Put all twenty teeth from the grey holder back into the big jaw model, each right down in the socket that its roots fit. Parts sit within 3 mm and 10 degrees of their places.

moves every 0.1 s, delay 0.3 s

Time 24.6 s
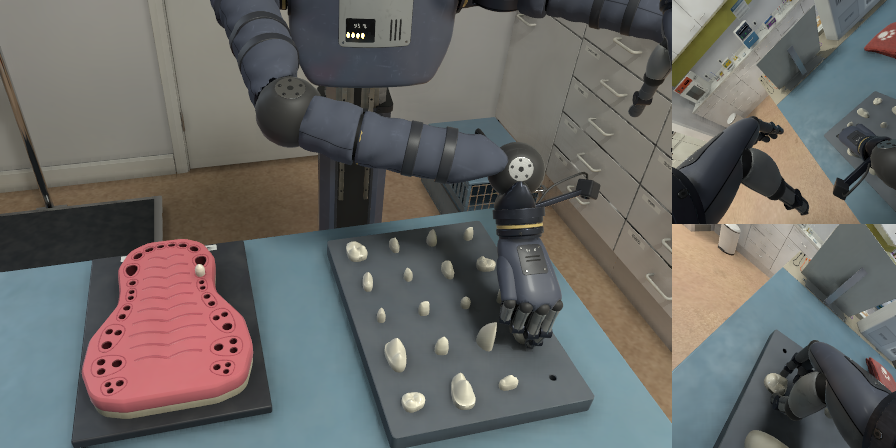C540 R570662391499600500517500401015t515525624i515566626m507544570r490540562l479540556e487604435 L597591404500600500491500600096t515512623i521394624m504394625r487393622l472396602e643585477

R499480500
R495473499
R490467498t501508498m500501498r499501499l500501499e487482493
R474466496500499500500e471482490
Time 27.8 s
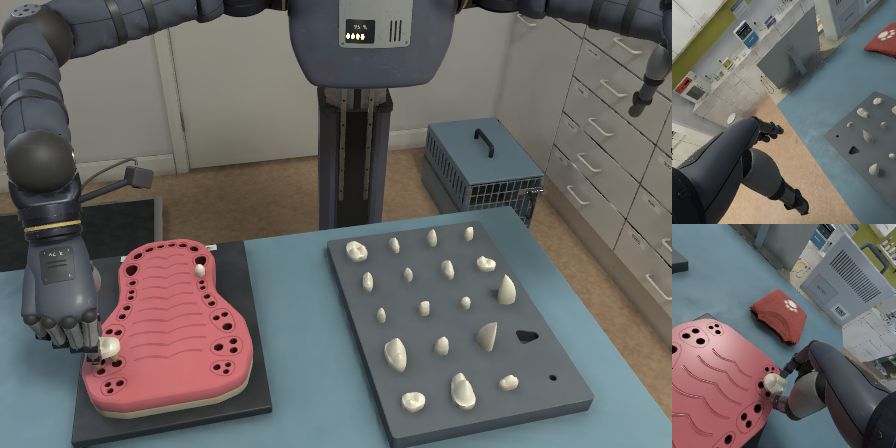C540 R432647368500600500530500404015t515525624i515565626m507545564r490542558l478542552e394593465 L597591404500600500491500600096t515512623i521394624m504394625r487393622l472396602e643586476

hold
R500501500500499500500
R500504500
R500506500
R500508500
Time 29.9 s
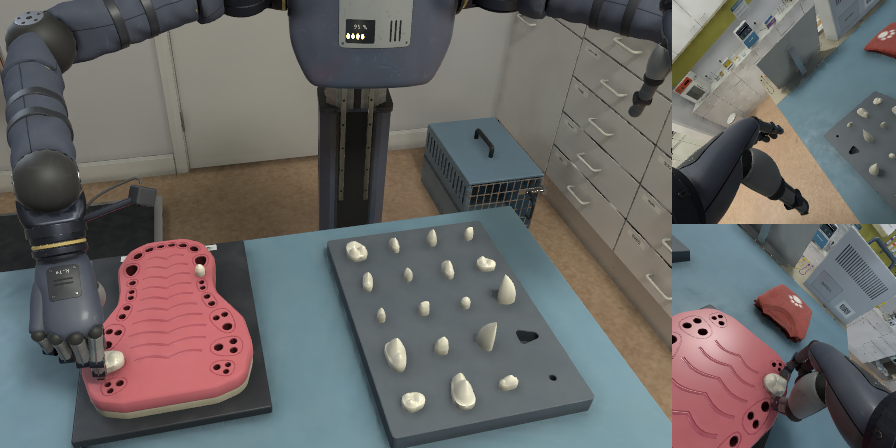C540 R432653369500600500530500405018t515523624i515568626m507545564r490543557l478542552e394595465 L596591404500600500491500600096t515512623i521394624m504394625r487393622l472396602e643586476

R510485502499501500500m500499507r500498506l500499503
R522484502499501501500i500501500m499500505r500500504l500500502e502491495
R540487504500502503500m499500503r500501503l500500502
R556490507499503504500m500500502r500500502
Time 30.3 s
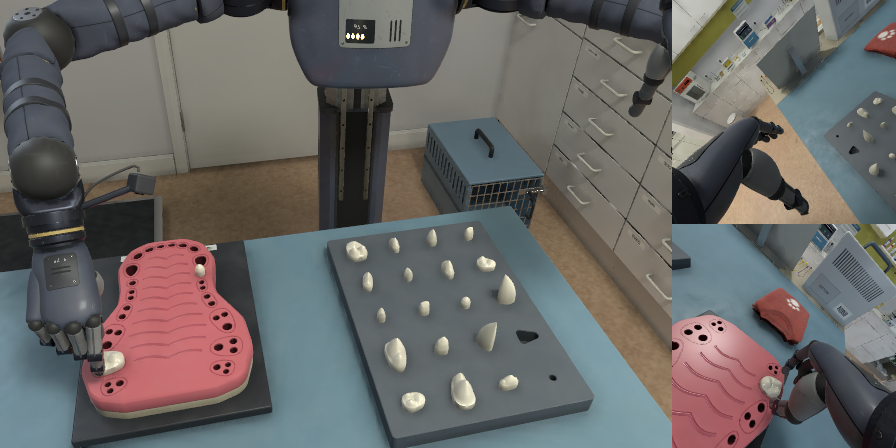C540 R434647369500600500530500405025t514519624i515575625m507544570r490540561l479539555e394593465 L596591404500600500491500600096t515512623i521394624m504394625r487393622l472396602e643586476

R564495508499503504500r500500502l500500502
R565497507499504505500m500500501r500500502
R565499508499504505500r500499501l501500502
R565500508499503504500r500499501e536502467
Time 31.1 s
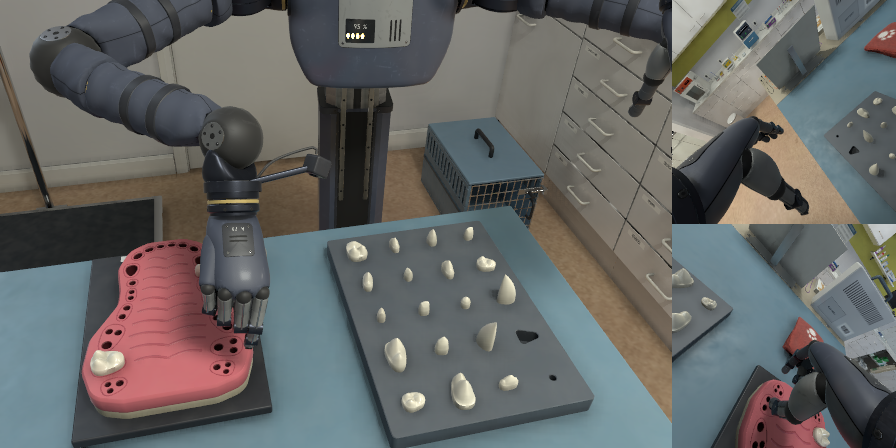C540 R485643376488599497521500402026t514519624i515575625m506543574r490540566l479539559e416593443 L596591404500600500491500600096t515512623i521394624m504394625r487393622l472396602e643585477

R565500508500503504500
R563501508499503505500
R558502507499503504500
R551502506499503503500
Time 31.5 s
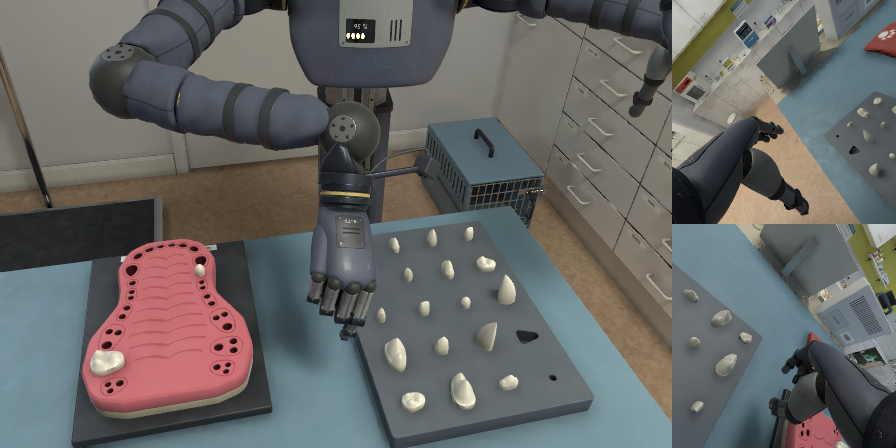C540 R510643379482598497516500401026t514519624i515575625m506543574r490540566l479539559e434594434 L597591404500600500491500600096t515512623i521394624m504394625r487393622l472396602e643585477

R540503505500502503500e544498499
R529504504500501502500e533499501
R517505502499501501500e519501502
R508506501
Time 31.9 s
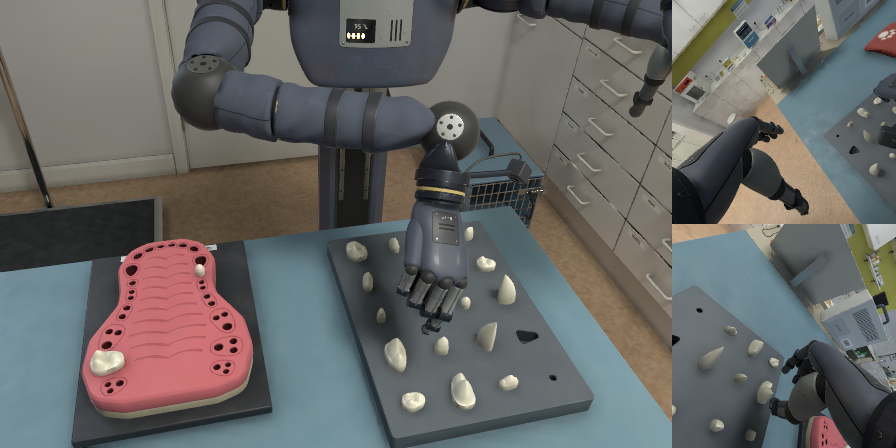C540 R534644383476597497511500401026t514519624i515575625m506543574r490540566l479539559e462595429 L597591404500600500491500600096t515512623i521394624m504394625r487393622l472396602e643585477

R502504500
hold
hold
hold
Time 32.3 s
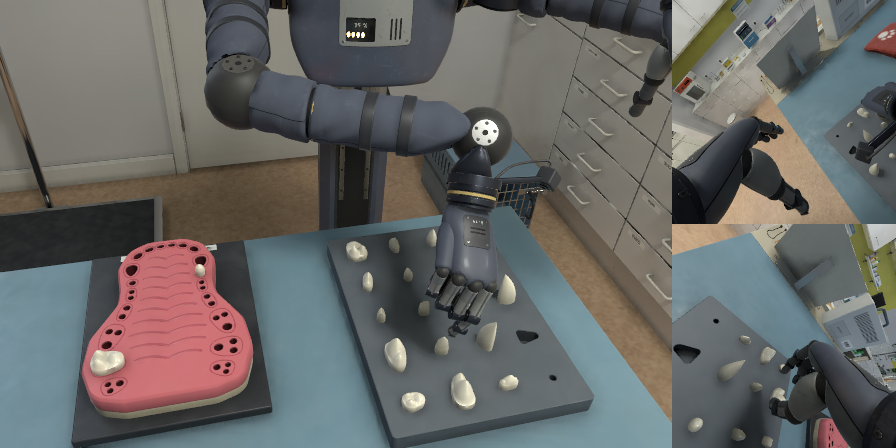C540 R541646384474596497510500400026t514519624i515575625m506543574r490540566l479539559e472595430 L597591404500600500491500600096t515512623i521394624m504394625r487393622l472396602e643585477

R500506501500502499500t500504500i500496500
R500513500500504499500
R500520500500504500500t500504500i500495500
R500525500500503500500t500504500i500495500
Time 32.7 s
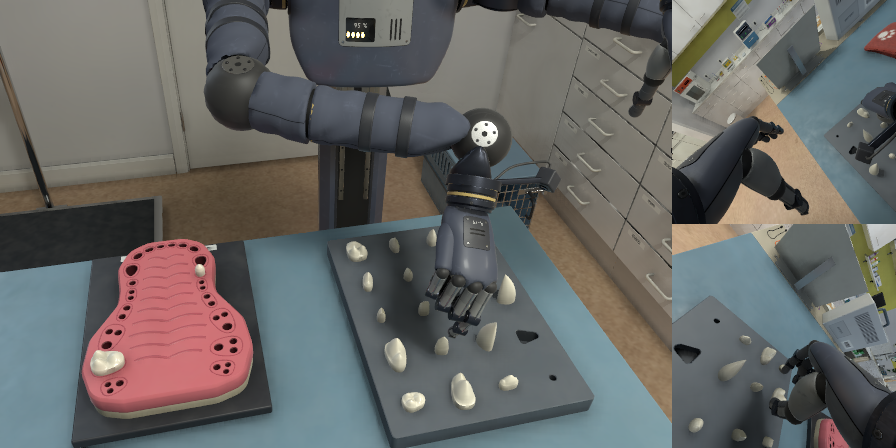C540 R541647384474597497509500400024t514520624i515574625m506543574r490540566l479539559e472596430 L597591404500600500491500600096t515512623i521394624m504394625r487393622l472396602e643585477

R500525500
R499520500t500503500i500496500
R499514500t501500500i500499500
R500509501t501504499i501495499m500500499r500500498l500500499
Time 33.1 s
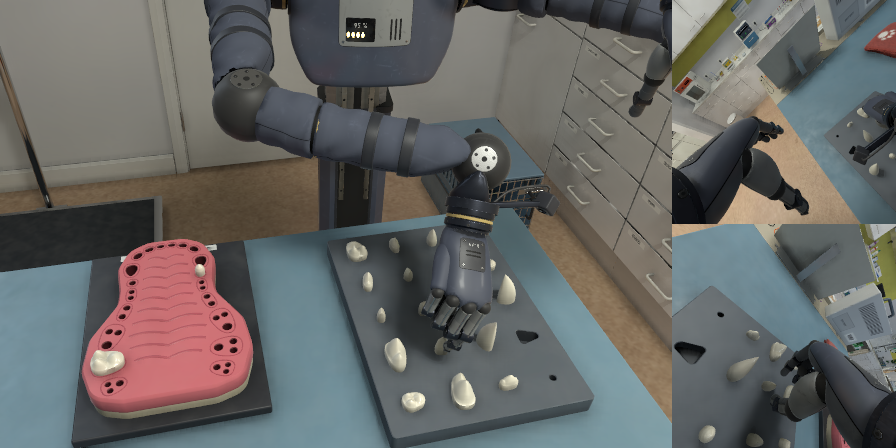C540 R541657384474597499504500400017t515525624i515569625m506543574r490540566l479539559e474601431 L597591404500600500491500600096t515512623i521394624m504394625r487393622l472396602e643585477

R500506501t500502500i500499500m500500501r500501500l500500501
R500503500t500502500i500497500m500501500l500500501
Rt500505499i500495499m500500497r500501498l500500498
Rt500506499i500494499r500500497
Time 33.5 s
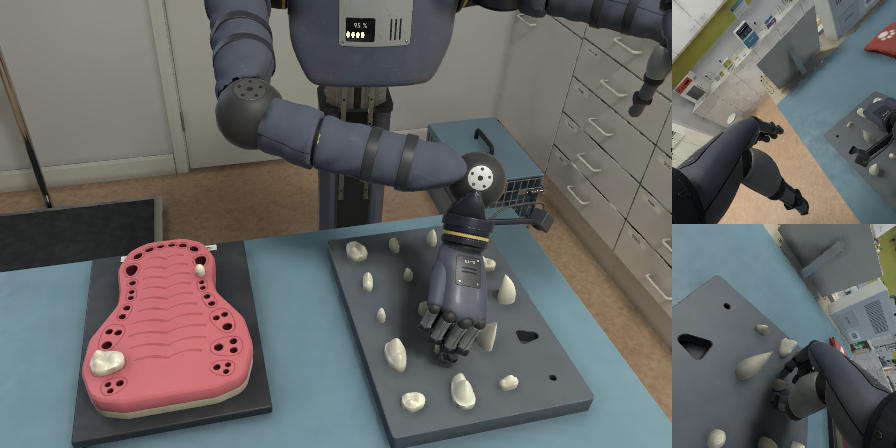C540 R541662384475597499504500400012t515528624i516565625m506543574r490540565l479539559e474604432 L597591404500600500491500600096t515512623i521394624m504394625r487393622l472396602e643585477

Rm500500497r500500497
Ri500498500m500500497r500500497l501501498
Rt500499500i500501500m500500497r500500497l501501498
R499501500500501500500t500502500i500497499m500500497l500501498
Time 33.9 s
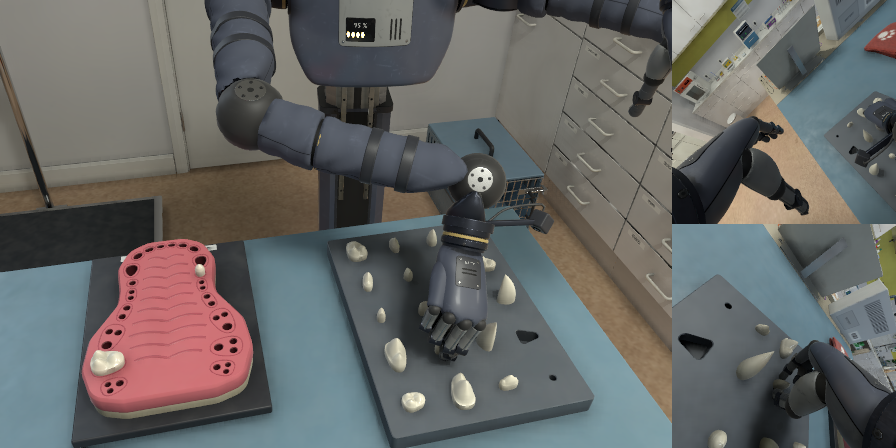C540 R541662384475597499504500400005t515532623i516560624m506543571r490541563l478539557e475604432 L597591404500600500491500600096t515512623i521394624m504394625r487393622l472396602e643585477

R499501500501502501500r500501498l500500498
Rt501503499i501496499m500501498r500501498l500500498
R500500499t501503499m500501498r500501498
Rr500501498l500501499
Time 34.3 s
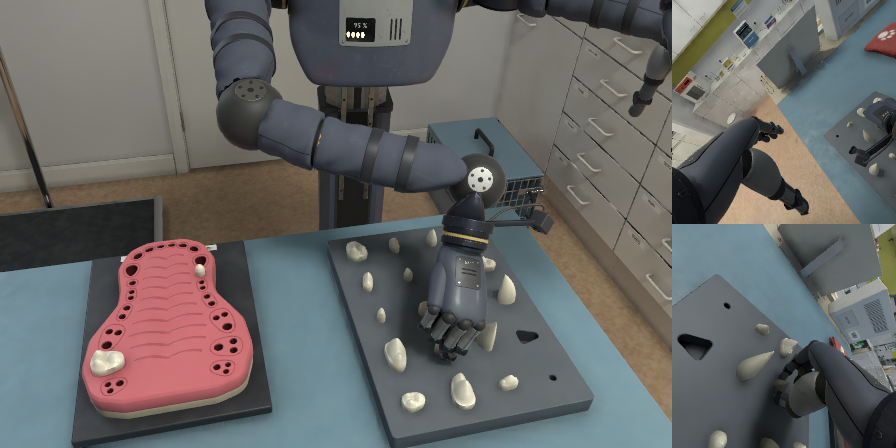C540 R541662384474597499503500400004t515533623i516560624m506544567r490541560l479541554e475604432 L597591404500600500491500600096t515512623i521394624m504394625r487393622l472396602e643585477

Rm500500499
Rt500501500i500499500
Ri499500500m500499501r500500501l501499501
R500499500m500499502r500499502
R499497500l500499502
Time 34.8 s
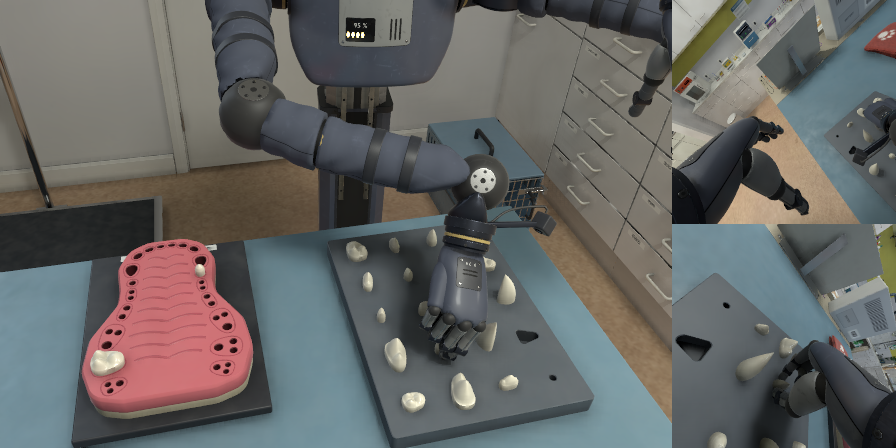C540 R541662384474596500503501400004t516533623i516559624m506545565r490542558l478541553e476604432 L597591404500600500491500600096t515512623i521394624m504394625r487393622l472396602e643585477

R499493500i500499500e497493498
R500489500t500501500m500500501l500500501
R500484500
R499479501500501500500r500500501
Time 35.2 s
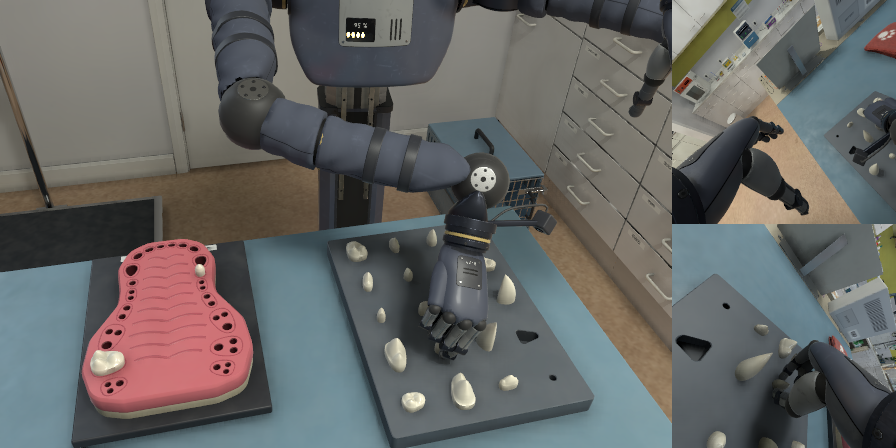C540 R541661384474596500503501400005t515532623i516560624m507544567r490541560l479540554e475604432 L597591404500600500491500600096t515512623i521394624m504394625r487393622l472396602e643585477

R493475502500504500500i500498500
R484471505500508500500
R468470510500517500500
R453474515500525500500t500502500e473488496
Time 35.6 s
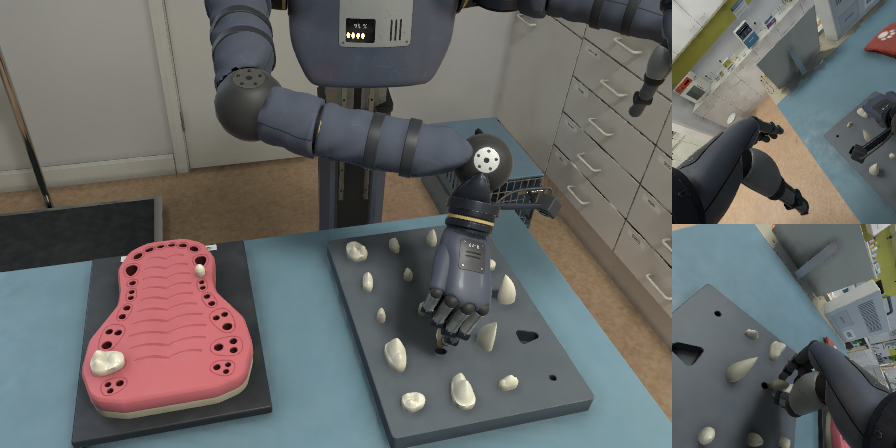C540 R540653384474597500501500400005t515532624i516560625m507543567r490541560l478540555e475600431 L597591404500600500491500600096t515512623i521394624m504394625r487393622l472396602e643585477

R444482518500530500500e468478496
R440489520501533500500t500504499i501497499e464471498
R439494520501533501500t500504499i501495499r500500499e463471501
R438498520501533501500t500505499m500501499l500500499e464470504 Le501499501
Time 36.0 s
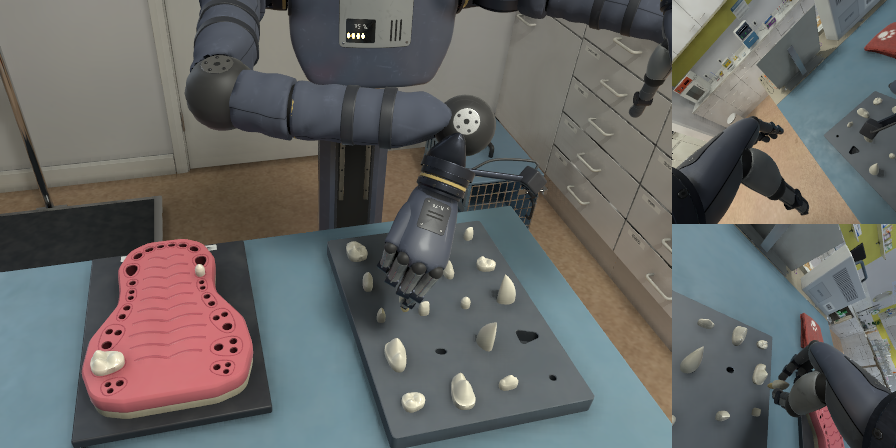C540 R524641389476597507472500404004t515532624i516560625m507543567r490541561l478540555e466595429 L597591404500600500491500600096t515512623i521394624m504394625r487393622l472396602e643586477

R438500520501534501500t500505499i501494499m500501498r499501498l500501498e463467507
R437500520501534501500e464469510
R437500520501534501500t500506499i500494498m500500498r500501498e463466514
R437501521501534500500i500494498e465466517
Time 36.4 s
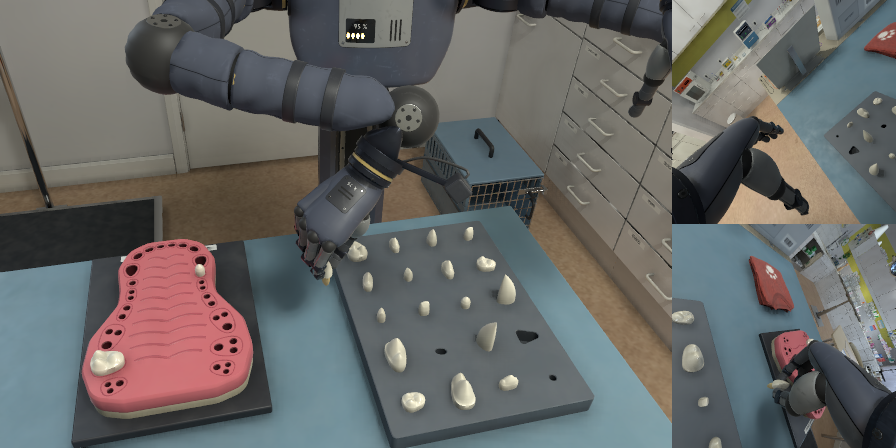C540 R494639399483597519425500434004t515533624i516559625m507544566r490542559l478540554e445579430 L597591404500600500491500600096t515512623i521394624m504394625r487393622l472396602e643585477

R438499521501534500500t501507498e465471520
R438500522501534500500e459487523
R437502521501534500500e455499526
R438504521501533501500
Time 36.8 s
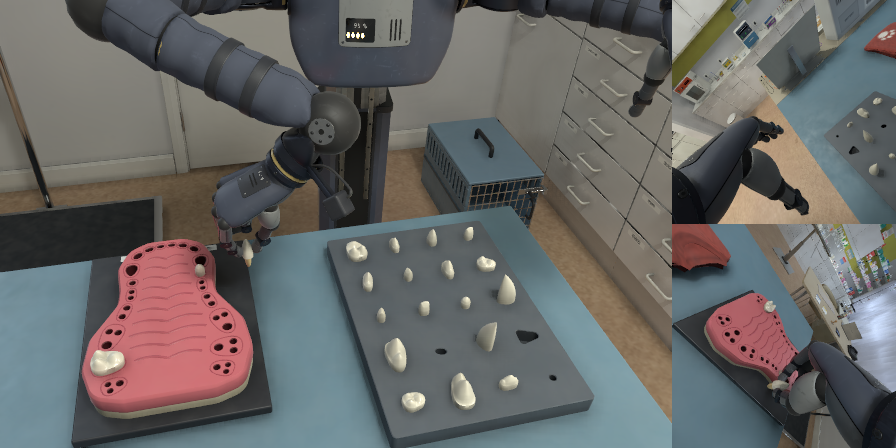C540 R470639406493597524404500472003t515533624i516558625m507544565r490543558l478541553e433568435 L597591404500600500491500600096t515512623i521394624m504394625r487393622l472396602e643585477

R444505519501529501500
R453507516501525500500
R465509513500520500500t501506499
R476511510500514501500t501504499i501497499m500500501r500500501
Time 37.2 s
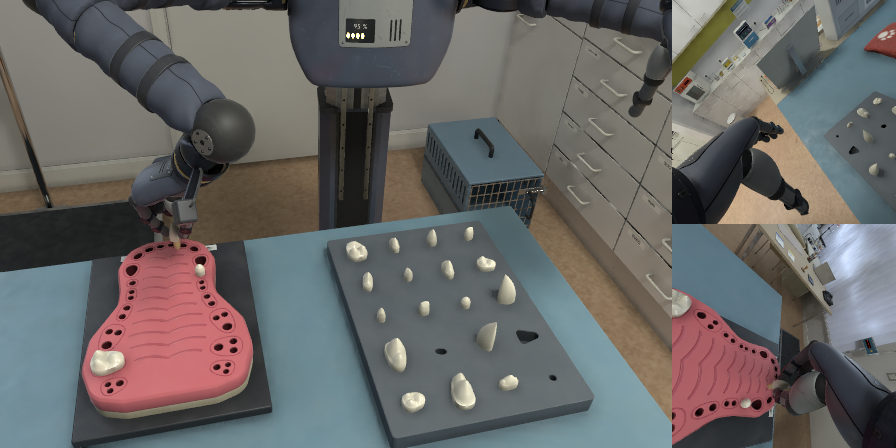C540 R441641416507597525404500527003t515533624i516558625m507544565r490543558l478541553e409566449 L596591404500600500491500600096t515512623i521394624m504394625r487393622l472396602e643585477

R487511505501507501500m500500502r500499501l501499501
R496510501t500504499r500499502
R500506499i500496499m500500502
R500502500
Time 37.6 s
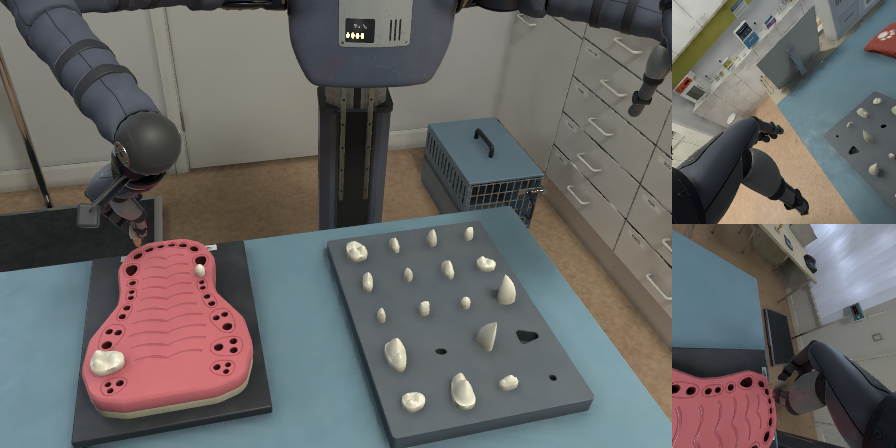C540 R430645420512597523412500547004t515533624i516559625m507544565r490542558l478541553e402569455 L596591404500600500491500600096t515512623i521394624m504394625r487393622l472396602e643585477

hold
hold
R500500500
hold
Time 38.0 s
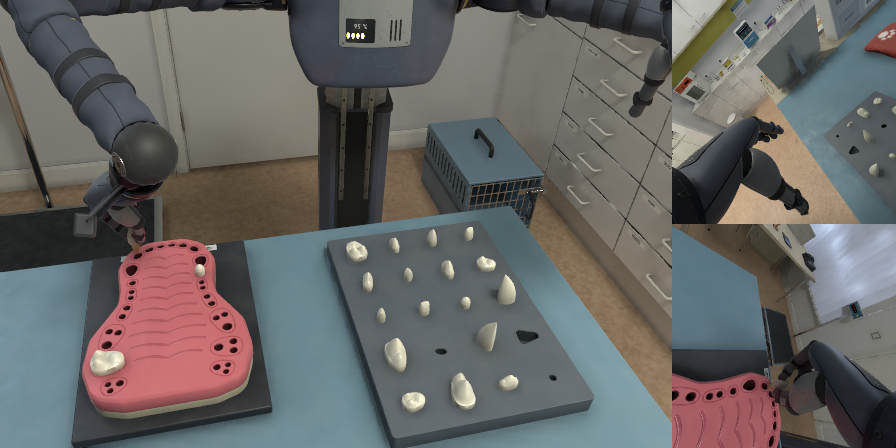C540 R429647420512596523412499548004t515533624i516559625m507544567r490541560l479540554e402571455 L597591404500600500491500600096t515512623i521394624m504394625r487393622l472396602e643585477

hold
R500502499502500500500
R500505498504500500500
R500507498504500501500
R500509499503500501500
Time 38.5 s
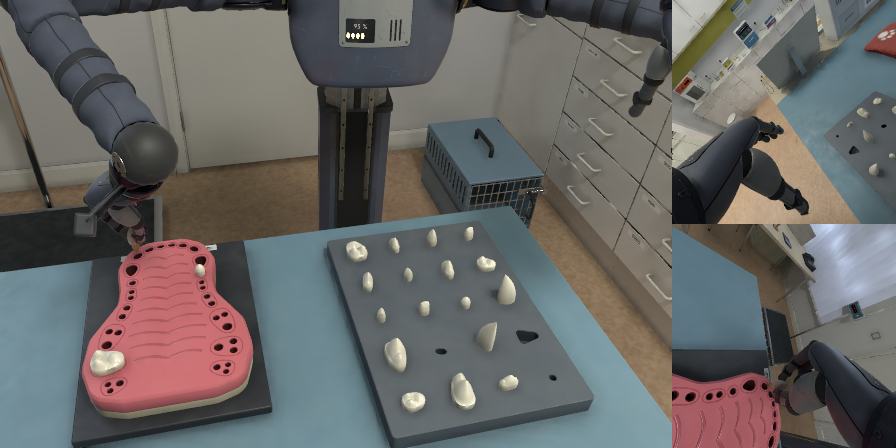C540 R429647420512596524412499548004t515533624i516559625m507544567r490541560l479540554e402571455 L597591404500600500491500600096t515512623i521394624m504394625r487393622l472396602e643585477

R500510500
R500510501
R500510501
R500509500
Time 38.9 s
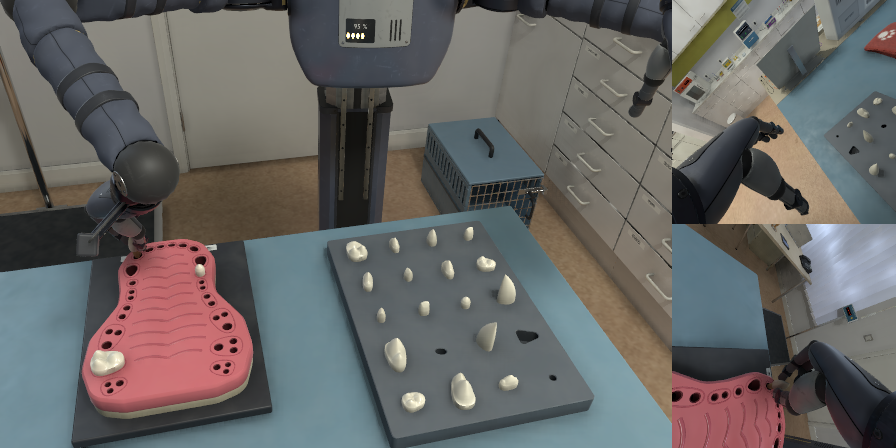C540 R429651419511595529412496547004t515533624i516559625m507544567r490541560l479540554e405573452 L597591404500600500491500600096t515512623i521394624m504394625r487393622l472396602e643585477

R500505500
R500503500
hold
hold
